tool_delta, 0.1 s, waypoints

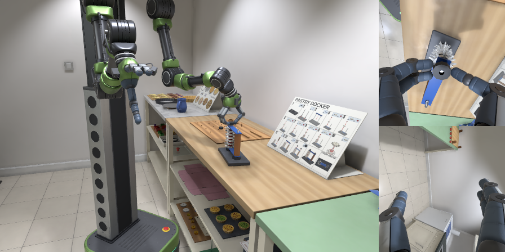R -125 108 675, 40 45 -80, 21 -89 -40, 126, tips 0 -75 146, 12 74 147, -12 74 147. L 204 331 1241, -1 100 -1, 92 1 38, 28, tips 0 23 129, 12 -22 131, -12 -22 131. Base. Camera 482, 0 26 96, 100 -1 0

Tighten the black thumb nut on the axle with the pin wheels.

R500500500500500500500i500500500m500500500 L500501499498500413499t500499500i500500500m500500500 B500500500
